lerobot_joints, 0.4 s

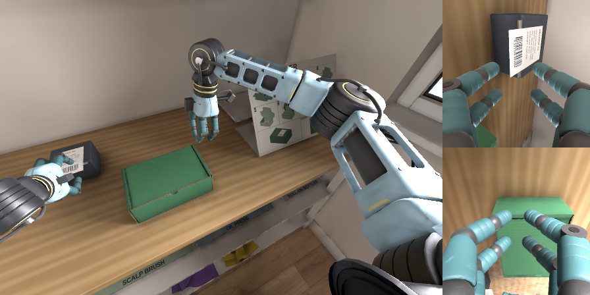R joints 93 32 -82 78 -84 95 41, 546 -130 150, -1 14 -99, -99 -11 0, 13, tips 18 -12 131, 19 17 132, -19 15 131, -19 -14 131. L joints 51 64 -58 126 -154 71 67, 562 251 116, 80 7 -59, 59 5 81, 37, tips 19 27 131, 19 -27 131, -19 -26 131, -19 26 131. Torso joints 673. Base. Camera 130 -29 516, 66 -26 -71, -36 -93 0
{"right_j1.pos": 92.7, "right_j2.pos": 31.6, "right_j3.pos": -81.6, "right_j4.pos": 77.6, "right_j5.pos": -84.0, "right_j6.pos": 94.9, "right_j7.pos": 40.7, "right_grip.pos": 12, "right_thumb_x.pos": 18.5, "right_thumb_y.pos": -12.5, "right_thumb_z.pos": 131.2, "right_index_x.pos": 18.6, "right_index_y.pos": 16.7, "right_index_z.pos": 131.6, "right_middle_x.pos": -18.6, "right_middle_y.pos": 15.1, "right_middle_z.pos": 131.3, "right_ring_x.pos": -18.6, "right_ring_y.pos": -14.3, "right_ring_z.pos": 131.5, "left_j1.pos": 50.6, "left_j2.pos": 63.9, "left_j3.pos": -57.8, "left_j4.pos": 125.5, "left_j5.pos": -154.2, "left_j6.pos": 70.8, "left_j7.pos": 67.0, "left_grip.pos": 33, "left_thumb_x.pos": 18.7, "left_thumb_y.pos": 26.6, "left_thumb_z.pos": 130.9, "left_index_x.pos": 18.6, "left_index_y.pos": -26.9, "left_index_z.pos": 130.8, "left_middle_x.pos": -18.6, "left_middle_y.pos": -26.2, "left_middle_z.pos": 131.0, "left_ring_x.pos": -18.6, "left_ring_y.pos": 26.5, "left_ring_z.pos": 131.3, "t1.pos": 673.2, "forward.pos": 0.0, "left.pos": 0.0, "turn_left.pos": 0.0}

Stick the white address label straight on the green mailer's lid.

{"right_j1.pos": 92.6, "right_j2.pos": 31.5, "right_j3.pos": -81.6, "right_j4.pos": 77.4, "right_j5.pos": -84.1, "right_j6.pos": 94.8, "right_j7.pos": 40.3, "right_grip.pos": 2, "right_thumb_x.pos": 18.5, "right_thumb_y.pos": -10.3, "right_thumb_z.pos": 130.2, "right_index_x.pos": 18.6, "right_index_y.pos": 11.6, "right_index_z.pos": 130.5, "right_middle_x.pos": -18.6, "right_middle_y.pos": 11.7, "right_middle_z.pos": 130.2, "right_ring_x.pos": -18.6, "right_ring_y.pos": -9.7, "right_ring_z.pos": 130.4, "left_j1.pos": 49.6, "left_j2.pos": 65.0, "left_j3.pos": -57.8, "left_j4.pos": 124.5, "left_j5.pos": -154.7, "left_j6.pos": 68.9, "left_j7.pos": 67.1, "left_grip.pos": 33, "left_thumb_x.pos": 18.7, "left_thumb_y.pos": 26.6, "left_thumb_z.pos": 130.8, "left_index_x.pos": 18.6, "left_index_y.pos": -27.0, "left_index_z.pos": 130.8, "left_middle_x.pos": -18.6, "left_middle_y.pos": -26.3, "left_middle_z.pos": 130.9, "left_ring_x.pos": -18.6, "left_ring_y.pos": 26.2, "left_ring_z.pos": 131.1, "t1.pos": 673.2, "forward.pos": -0.1, "left.pos": -0.1, "turn_left.pos": 0.0}
